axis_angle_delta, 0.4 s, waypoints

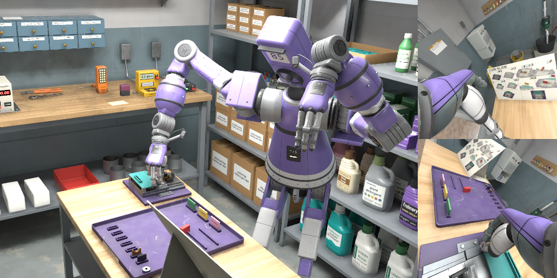R 246 -452 70, 1 2 -100, 99 16 1, 5, tips 19 37 123, 22 50 123, 7 63 127, -10 43 56. L 568 125 454, 0 -1 -100, -100 0 0, 96, tips 15 12 123, 21 -106 124, 4 -106 125, -13 -107 122. Base. Camera 1639 302 834, -87 -35 -35, -39 92 4

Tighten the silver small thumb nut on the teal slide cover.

right position: -0.1 -0.7 -0.1; rotation: -0.77 0.50 -0.40 1.2; gripper: 1.7; thumb: -0.4 -0.8 0.0; index: 0.2 1.5 0.2; middle: -0.1 0.3 -0.2; ring: 0.0 -0.2 0.7
left position: 0.1 -0.2 0.0; rotation: 0.99 0.14 0.02 0.1
base: 0.0 0.0 0.0
